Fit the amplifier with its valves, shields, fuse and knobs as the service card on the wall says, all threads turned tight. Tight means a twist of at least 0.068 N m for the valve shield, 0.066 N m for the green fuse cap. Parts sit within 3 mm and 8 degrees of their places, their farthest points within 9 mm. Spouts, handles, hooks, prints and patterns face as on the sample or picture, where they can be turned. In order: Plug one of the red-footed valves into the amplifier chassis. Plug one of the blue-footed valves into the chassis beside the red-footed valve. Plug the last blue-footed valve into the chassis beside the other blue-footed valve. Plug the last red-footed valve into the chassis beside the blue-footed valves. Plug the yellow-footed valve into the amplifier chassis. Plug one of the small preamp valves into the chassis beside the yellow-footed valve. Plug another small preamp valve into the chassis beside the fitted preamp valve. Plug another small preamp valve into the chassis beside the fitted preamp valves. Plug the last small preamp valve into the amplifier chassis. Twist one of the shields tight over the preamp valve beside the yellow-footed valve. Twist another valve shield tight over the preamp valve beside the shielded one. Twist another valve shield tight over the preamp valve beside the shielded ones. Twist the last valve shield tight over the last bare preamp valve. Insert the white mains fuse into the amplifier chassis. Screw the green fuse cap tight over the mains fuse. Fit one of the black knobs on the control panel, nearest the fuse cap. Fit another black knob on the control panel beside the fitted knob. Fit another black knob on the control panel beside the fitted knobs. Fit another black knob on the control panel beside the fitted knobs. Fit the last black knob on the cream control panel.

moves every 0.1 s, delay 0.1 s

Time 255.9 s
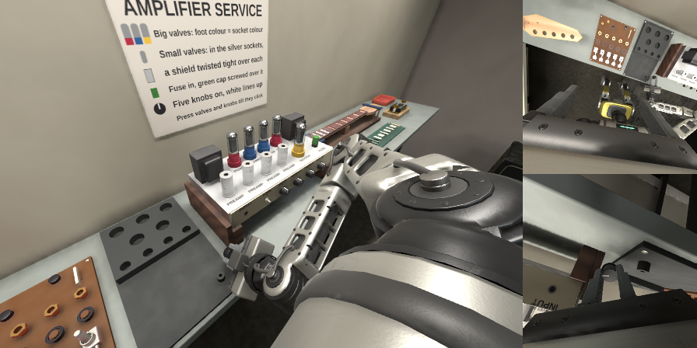C538 R484619319443554562466553423024e557561338 L415485254500600500567500574110e440465197 E452538

R516493509516491495500e524495493
R516492508517492495500e524495493
R515491508517493495500e521494494
R515490507517493494500e520493494
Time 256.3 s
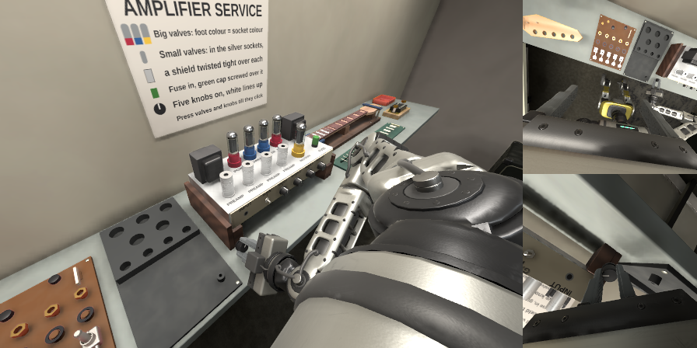C538 R492616322439543567480573435024e566559335 L415485255500600500567500574110e440465196 E452538

R515489507517493494500e520492493
R515489507518494494500
R516490508518495494500
R516491508517495494500e517491493
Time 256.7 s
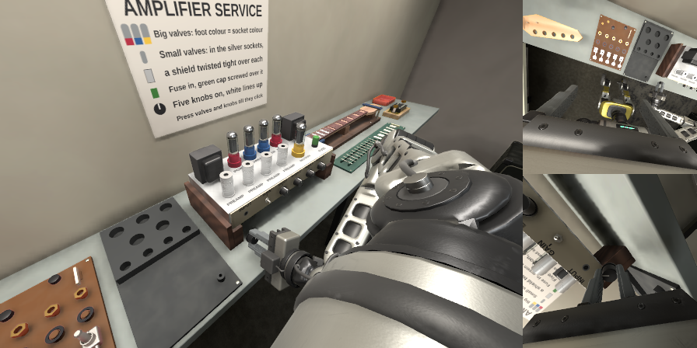C538 R498611325436530570493589455024e574555332 L415485254500600500567500574110e440465197 E452538

R516492508517496494500
R517492509518497493500
R516493509518497493500
R516494510518497493500
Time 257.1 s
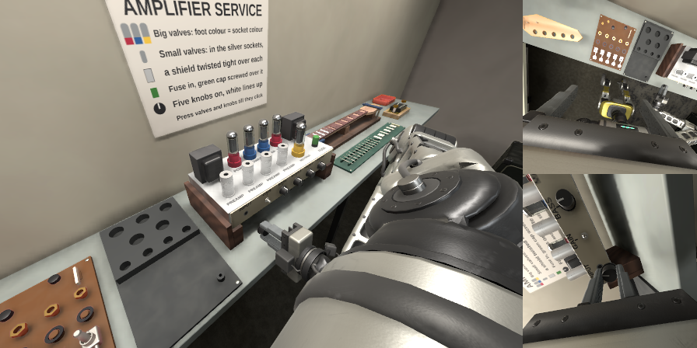C538 R505607329434518573505598480024e580551330 L415485254500600500567500574110e440465197 E452538

R516494510518498494500
R516495510518499494500
R515496511517499494500
R513497512514499494500
